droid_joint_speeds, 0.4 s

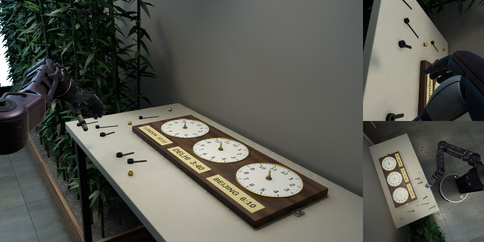R joints 70 50 -73 128 47 -68 9, 485 -94 110, 42 -24 -88, 49 87 0, 81, tips 13 -10 103, 18 89 104, 3 90 105, -11 90 102, -24 88 86. Torso joints 642. Base. Camera 333 -1038 474, 40 84 -36, 91 -42 3

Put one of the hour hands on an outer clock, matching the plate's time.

[0.00, 0.00, 0.00, 0.00, 0.00, 0.00, 0.00, 0.19, 0.000, 0.000, 0.000, -0.011, 0.000, 0.000, 0.003, -0.120, -0.060, 0.003, -0.124, -0.040, 0.010, -0.090, 0.007, 0.000, 0.000, 0.000, 0.000]
